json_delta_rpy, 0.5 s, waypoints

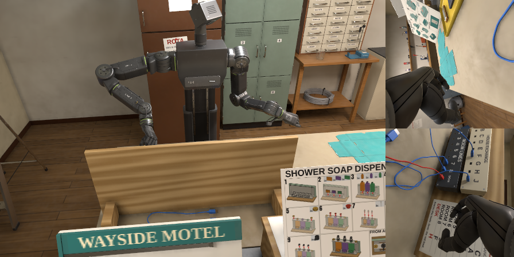R 471 -309 187, 55 -47 -68, 65 76 -1, 15, tips 14 20 91, 14 59 92, 5 37 63, -8 33 55, -18 33 50. L 218 515 109, -53 50 -68, -69 -72 0, 16, tips 14 -19 91, 14 -59 91, 5 -37 63, -8 -34 56, -18 -33 50. Base. Camera 1594 -125 1019, -84 4 -54, 7 100 -4

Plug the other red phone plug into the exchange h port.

{"right": {"position": {"x": 0.0, "y": -0.8, "z": -0.3}, "thumb": {"thumb_x": 0.0, "thumb_y": -0.1, "thumb_z": 0.0}, "middle": {"middle_x": -0.8, "middle_y": 0.0, "middle_z": -0.1}, "ring": {"ring_x": -0.1, "ring_y": 0.2, "ring_z": -0.2}, "little": {"little_x": 0.1, "little_y": 0.0, "little_z": 0.1}}, "left": {"position": {"x": 0.1, "y": -0.8, "z": 0.5}, "thumb": {"thumb_x": 0.0, "thumb_y": 0.1, "thumb_z": 0.0}, "index": {"index_x": -0.1, "index_y": -0.7, "index_z": 0.2}, "middle": {"middle_x": -0.8, "middle_y": 0.0, "middle_z": -0.5}, "ring": {"ring_x": 0.0, "ring_y": 0.0, "ring_z": 0.1}, "little": {"little_x": 0.9, "little_y": 0.4, "little_z": -0.6}}, "base": {"forward": -6.1, "left": -67.5, "turn_left": -4.6}}
